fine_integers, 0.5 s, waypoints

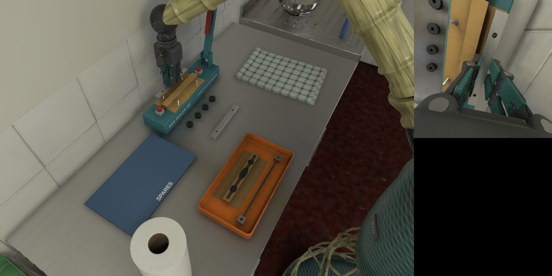R 842 -435 103, 0 0 -100, 95 -31 0, 18. Base. Camera 520 365 832, 15 -60 -78, -97 -23 -1
84229,-43530,10296,-25399,-18417,28,1773,0,0,0

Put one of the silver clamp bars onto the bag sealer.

84201,-43519,9376,-25399,-18416,30,1270,-1,0,3
